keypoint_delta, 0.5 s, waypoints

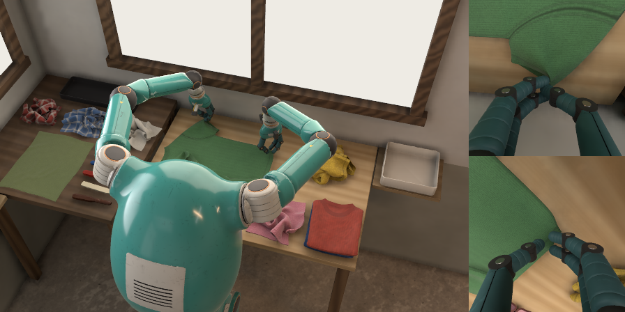R 104 1610 1450, 0 100 0, 88 0 47, 5, tips 0 -12 145, 12 11 146, -12 11 147. L -156 1599 1630, 14 98 15, -95 9 31, 0, tips 0 -1 141, 12 -5 146, -12 0 144. Base. Camera 2407, -2 75 66, 100 2 0

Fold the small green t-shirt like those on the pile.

R500499502488501493512501505t500493500i500507500m500507500 Lt500487493i500515492m500512494 B500500500
